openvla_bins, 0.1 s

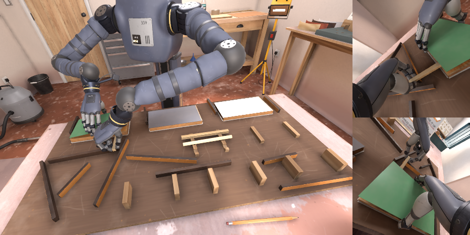R -323 26 701, 3 79 62, 15 61 -78, 96, tips 15 -20 118, 21 114 119, 4 114 120, -12 113 118, -28 107 100. L -229 105 586, 6 78 63, 99 -14 8, 7, tips 15 -36 124, 24 -57 125, 6 -58 124, -10 -40 62, -21 -39 56. Base. Camera 482, -6 -78 -63

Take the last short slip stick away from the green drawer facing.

128 128 128 128 128 128 255 128 128 128 128 128 128 128 128 128 128 128 128 128 128 128 130 138 117 128 128 128 0 128 128 128 128 129 127 128 129 128 128 128 127 129 127 127 128 128 128
